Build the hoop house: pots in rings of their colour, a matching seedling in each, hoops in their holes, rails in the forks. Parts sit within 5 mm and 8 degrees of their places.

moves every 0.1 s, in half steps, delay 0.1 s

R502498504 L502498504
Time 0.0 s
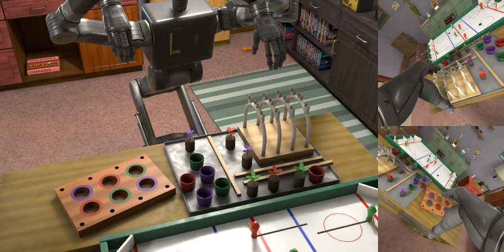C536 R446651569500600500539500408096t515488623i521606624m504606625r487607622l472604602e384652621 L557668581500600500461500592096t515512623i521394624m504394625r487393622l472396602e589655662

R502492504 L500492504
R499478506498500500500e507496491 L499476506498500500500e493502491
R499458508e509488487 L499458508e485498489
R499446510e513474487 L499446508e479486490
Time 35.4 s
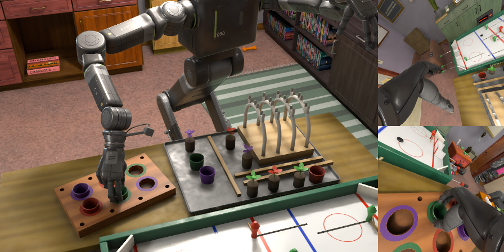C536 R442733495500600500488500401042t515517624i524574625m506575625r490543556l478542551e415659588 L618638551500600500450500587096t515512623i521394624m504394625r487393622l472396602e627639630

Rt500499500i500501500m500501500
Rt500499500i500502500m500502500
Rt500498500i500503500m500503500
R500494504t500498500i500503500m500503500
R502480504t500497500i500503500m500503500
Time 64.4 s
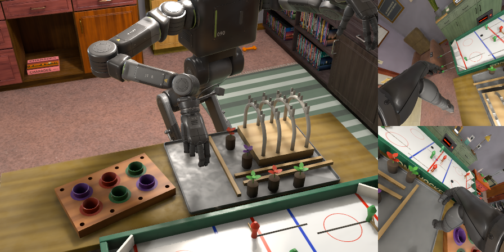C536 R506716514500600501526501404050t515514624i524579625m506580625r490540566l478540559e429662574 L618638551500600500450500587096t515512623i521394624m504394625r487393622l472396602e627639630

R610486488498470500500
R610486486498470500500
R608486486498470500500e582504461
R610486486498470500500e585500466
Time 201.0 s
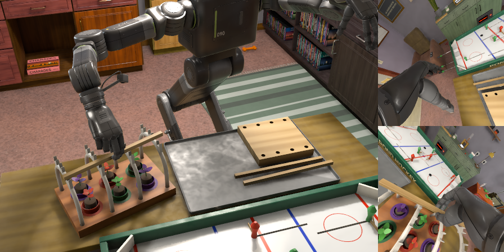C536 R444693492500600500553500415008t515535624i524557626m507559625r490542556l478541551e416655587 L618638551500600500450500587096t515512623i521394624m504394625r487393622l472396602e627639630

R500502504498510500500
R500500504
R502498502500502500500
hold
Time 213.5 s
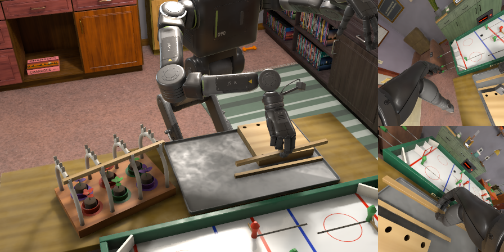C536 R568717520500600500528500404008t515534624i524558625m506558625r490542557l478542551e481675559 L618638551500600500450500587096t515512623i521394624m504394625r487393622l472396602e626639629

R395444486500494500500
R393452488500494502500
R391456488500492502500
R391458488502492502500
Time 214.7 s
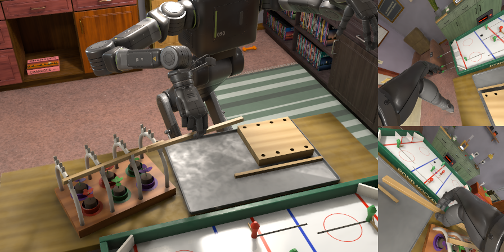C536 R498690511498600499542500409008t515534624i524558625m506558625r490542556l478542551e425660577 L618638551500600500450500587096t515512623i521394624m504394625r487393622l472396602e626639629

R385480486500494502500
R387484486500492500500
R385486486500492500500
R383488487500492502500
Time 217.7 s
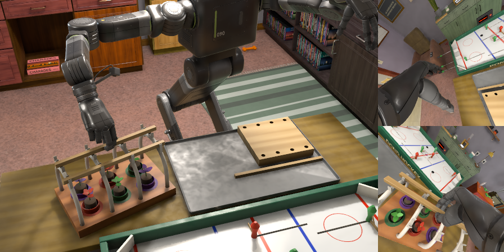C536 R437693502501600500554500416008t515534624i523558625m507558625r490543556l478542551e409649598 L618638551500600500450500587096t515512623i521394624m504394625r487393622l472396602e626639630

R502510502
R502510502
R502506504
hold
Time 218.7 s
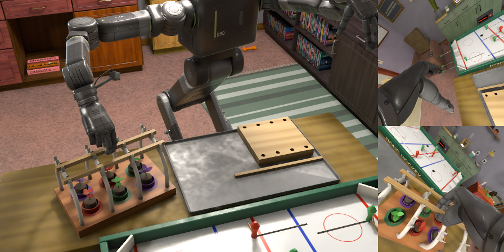C536 R437697503501600500554500416009t515534624i524558626m506558625r490543556l478542551e408649598 L618638551500600500450500587096t515512623i521394624m504394625r487393622l472396602e627639630

Rt500498500i500503500m500503500
R502494502t500497500i500503500m500503500
R502478504t500496500i500505500m500505500r500498503l501498502
R508460505m500504500r500497504l500499502
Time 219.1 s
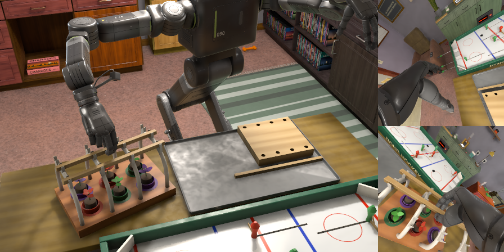C536 R437697502501600500554500416015t515531624i524561626m507561625r490543556l478542551e409649598 L618638551500600500450500587096t515512623i521394624m504394625r487393622l472396602e626639630

R539450512500502500500r500498506l501498506
R575452517500504500500t500499500i500502500m500502501l500500504
R600470523500506500500t500499500r500500503l500499503
R612486524500506500500r500500502l500500502
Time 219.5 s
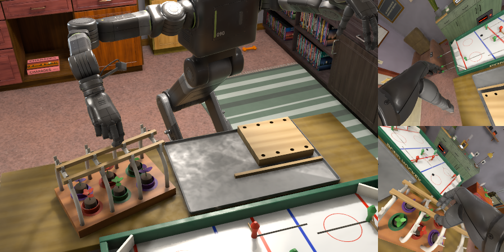C536 R444688504501600500553500415021t515528624i524565626m507565625r490540562l479540556e409649598 L618638551500600500450500587096t515512623i521394624m504394625r487393622l472396602e627639630

R616500525500508500500m500501500r500500502
R618506525500508500500r500500502l500500502
R616510527500508500500r500500502
R614512526500508500500r500500502e528522454
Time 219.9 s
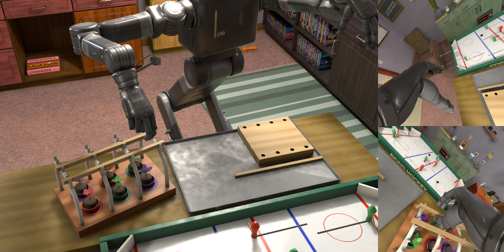C536 R467688508500600500548500412023t515528624i524566626m507566626r490540564l478540558e411652593 L618638551500600501450500587096t515512623i521394624m504394625r487393622l472396602e626639630

R616514527500508500500e539520449
R616516525500506500500l501499501e545526448
R614522526500506498500e553530445
R614526526500508498500e561530443
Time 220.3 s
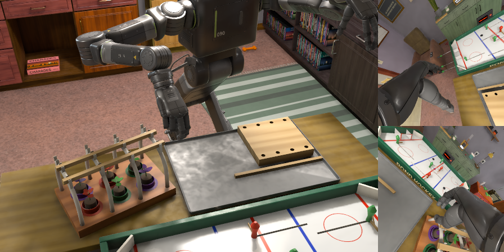C536 R491691513500600500544500410023t515528624i524566626m507566626r490540566l478539559e419657583 L618638551500600501450500587096t515512623i521394624m504394625r487393622l472396602e626639630

R612526524500508500500
R610528524500508500500
R610532526500508500500
R612534526500506500500
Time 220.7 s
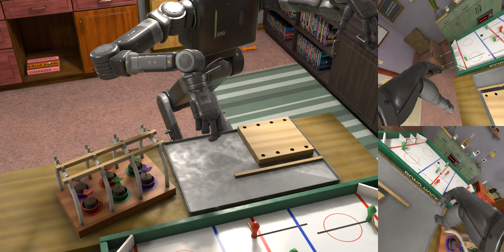C536 R514697518500600500538500408023t515528624i524566626m507566626r490540566l479539560e433663571 L618638551500600500450500587096t515512623i521394624m504394625r487393622l472396602e626639629

R610536524498506500500
R610540524500506500500e596530465
R606542524500508500500e597526471
R608544524500508500500
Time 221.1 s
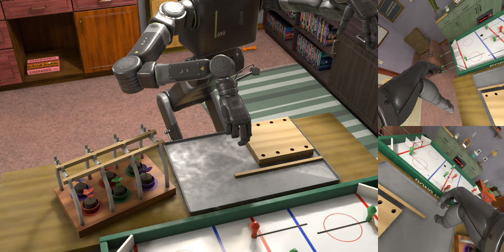C536 R537705522500600500534500406023t515528624i524566626m507566626r490540566l479539560e452671563 L618638551500600501450500587096t515512623i521394624m504394625r487393622l472396602e626639629

R604548524498506500500
R600554523498506500500
R591562520498506500500
R575566519500506500500
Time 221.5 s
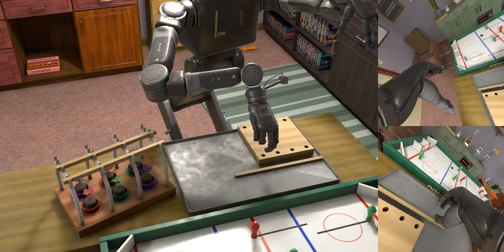C536 R558716526500600500529500404023t515528624i524566626m507566626r490540566l479539560e473677559 L618638551500600500450500587096t515512623i521394624m504394625r487393622l472396602e626639629

R549562512
R525546508
R506526503e508506503
hold
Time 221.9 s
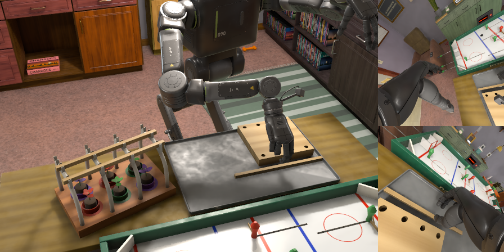C536 R570728529500600500527501404023t515528624i524566626m507566626r490540566l479539560e484684561 L618638551500600500450500587096t515512623i521394624m504394625r487393622l472396602e626639629

hold
hold
hold
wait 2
R498498502
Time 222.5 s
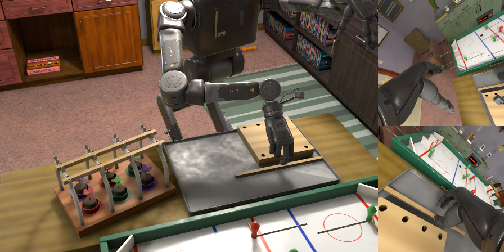C536 R570730529500600500527500404023t515528624i524566626m507566626r490540566l479539560e484683561 L618638551500600500450500587096t515512623i521394624m504394625r487393622l472396602e626639629

hold
hold
hold
R500508502
R500520502
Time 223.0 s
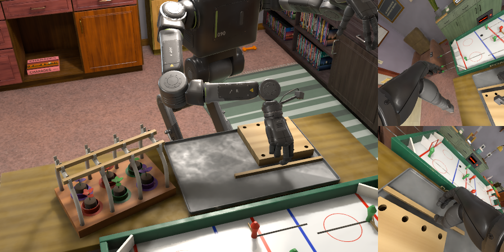C536 R570730529500600500527500404023t515528624i524566626m507566626r490540566l479539560e484683561 L618638551500600500450500587096t515512623i521394624m504394625r487393622l472396602e626639629

R500532502
R500538502
R498534502
R500524504
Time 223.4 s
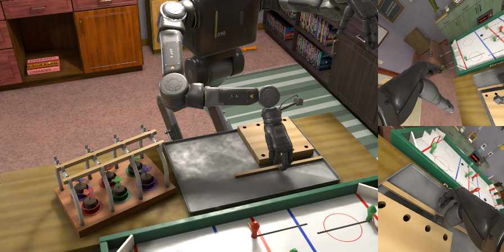C536 R570737529500600500527500404023t515528624i524566626m507566626r490540566l479539560e484686562 L618638551500600500450500587096t515512623i521394624m504394625r487393622l472396602e626639629

R500512502
hold
hold
Rt500502500i500496500m500496500
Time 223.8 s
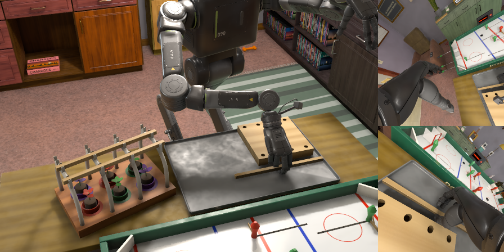C536 R570740529500600500527500404023t515528624i524566626m507566626r490540566l479539560e484688563 L618638551500600500450500587096t515512623i521394624m504394625r487393622l472396602e626639629

R500498502t500505500i500494500m500494500
Ri500493500
Rt500504500m500494499
Rm500499499
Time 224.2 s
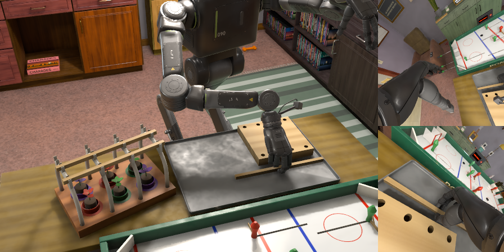C536 R570740529500600500527500404013t515532624i524560626m507561626r490540566l479539560e484688563 L618638551500600500450500587096t515512623i521394624m504394625r487393622l472396602e626639629

Rt500504499i500496499m499497499r500500499l500500499
Rt501508497i499495498m499496498r500500497l500500498
Rt501511496i499494497m499495498l501500497
Rr500500497
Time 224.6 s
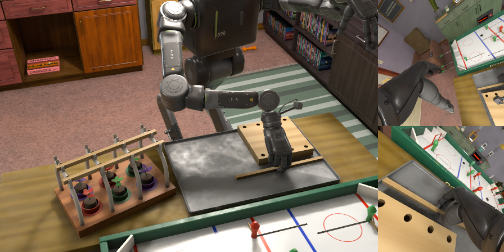C536 R570740529500600500527500404009t515534624i524558625m506558625r490540565l479539558e484688563 L618638551500600500450500587096t515512623i521394624m504394625r487393622l472396602e626639629

Rt501510497i499494498m500495498r500500497l501501497
Rr500500497
Rr500500497l500500498
Rr500500497l500500498
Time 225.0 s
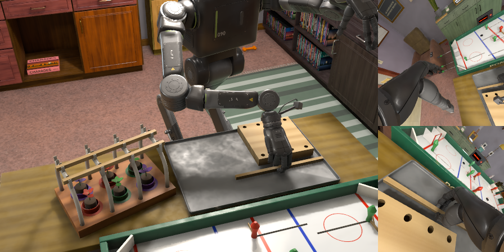C536 R570740529500600500527500404008t515534624i524558625m506558624r490540561l479540555e484688563 L618638551500600500450500587096t515512623i521394624m504394625r487393622l472396602e626639629

hold
Rr500501497l500501498
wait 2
Rr499501499l500501499
R498496502
R498482502
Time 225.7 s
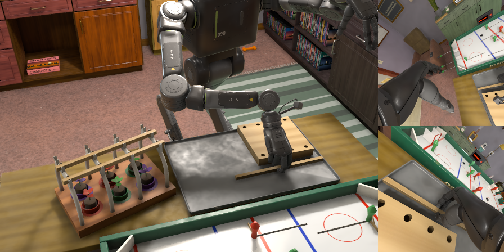C536 R570740529500600500527500404008t515534624i524558625m506558624r490541557l479541552e484688563 L618638551500600500450500587096t515512623i521394624m504394625r487393622l472396602e626639629

R498462502r500501499l500501499
R494436499
R486422499e485462485
R467410489500498500500
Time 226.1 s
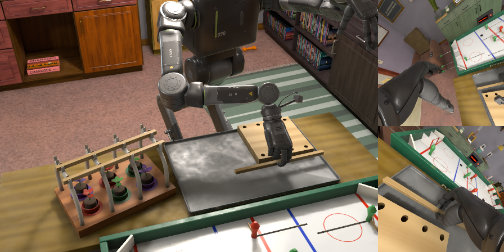C536 R569731528500600500527500404008t515534624i524558625m506558624r490542556l478542551e483685562 L618638551500600500450500587096t515512623i521394624m504394625r487393622l472396602e626639629

R447408483500496500500
R430416476500494500500
R418428472
R409444468500494500500
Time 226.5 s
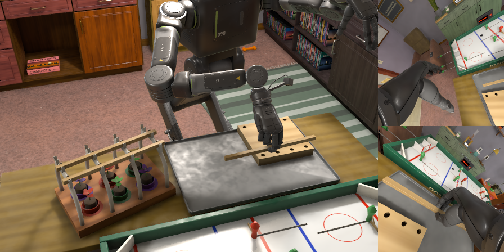C536 R557714524500600500529500404008t515534624i524558625m506558624r490542556l478542551e474677559 L618638551500600500450500587096t515512623i521394624m504394625r487393622l472396602e626639629

R405452467500494500500e411466510
R402458469500494500500
R400458471500494500500
R398460473500494502500
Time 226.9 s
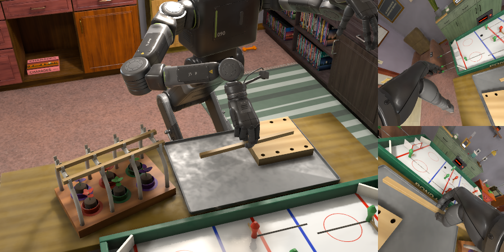C536 R540705518501600500533499406008t515534624i524557625m506558624r490542556l478542551e456670561 L618638551500600500450500587096t515512623i521394624m504394625r487393622l472396602e626639629

R398462475500494502500
R398466479500494500500
R393468480500494500500
R395470484500492500500
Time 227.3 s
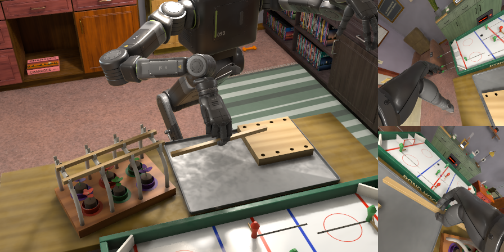C536 R516697512500600500537499407008t515534624i524557625m506558624r490542556l478542551e439665568 L618638551500600500450500587096t515512623i521394624m504394625r487393622l472396602e626639629

R393470486500494500500
R392472490500494500500
R392476492500494500500
R392478496500494500500
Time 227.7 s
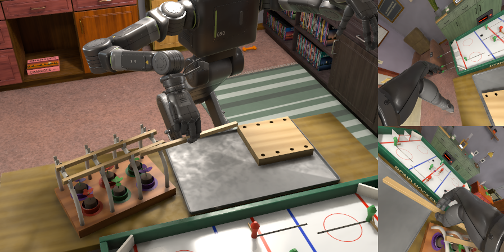C536 R494692509500600500542499409008t515534624i524557625m506558624r490542556l478542551e424660578 L618638551500600500450500587096t515512623i521394624m504394625r487393622l472396602e626639630

R392480500500494502500
R389482504500494502500
R391484508500492500500
R389486510500492500500
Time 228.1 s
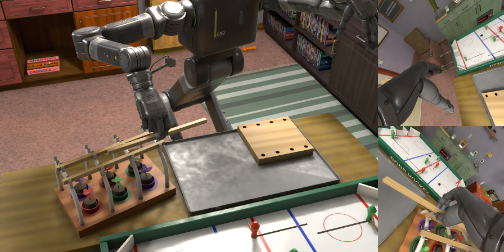C536 R471689508500600500546500411008t515534624i524557625m506558624r490542556l478542551e414654590 L618638551500600500450500587096t515512623i521394624m504394625r487393622l472396602e626639630

R388490512500494500500
R390494514500494500500e473480552
R390498516500494500500
R396504517500494500500
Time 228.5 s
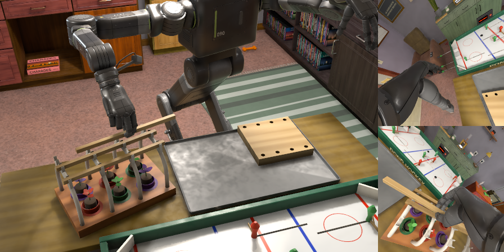C536 R448688511500600500550499414008t515534624i524557625m506558624r490542556l478542551e407648602 L618638551500600500450500587096t515512623i521394624m504394625r487393622l472396602e626639630

R404512515500494502500
R433522512
R461524509
R486516505500498500500
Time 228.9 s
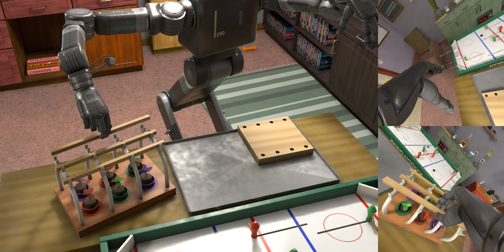C536 R431691513500600499553499415008t515534624i524557625m506558624r490542556l478542551e404645609 L618638551500600500450500587096t515512623i521394624m504394625r487393622l472396602e626639630

hold
hold
hold
hold
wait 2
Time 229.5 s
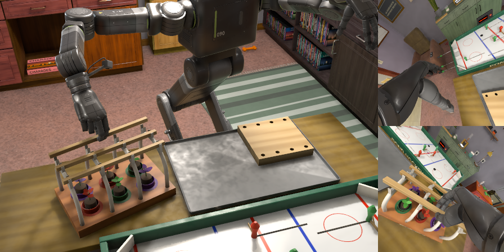C536 R430693513500600500554500416008t515534624i524557625m506558624r490542556l478542551e404645609 L618638551500600500450500587096t515512623i521394624m504394625r487393622l472396602e627639630

hold
R504498502
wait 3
R500504502500502502500
R500510502
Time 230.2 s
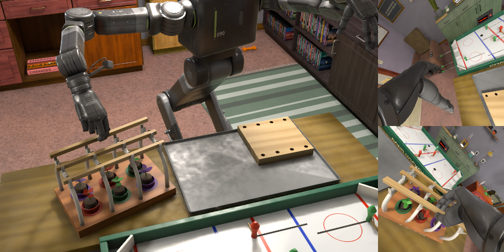C536 R430693513500600500554500416008t515534624i524557625m506558624r490542556l478542551e404645609 L618638551500600500450500587096t515512623i521394624m504394625r487393622l472396602e626639630

R500512502
R502508502
R502508502
R502508502
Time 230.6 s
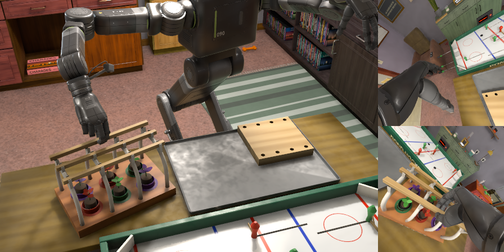C536 R430695513499600500553500415008t515534624i524557625m506558624r490542556l478542551e404645609 L618638551500600500450500587096t515512623i521394624m504394625r487393622l472396602e626639630

R502512502
R502512502
R502508502
hold
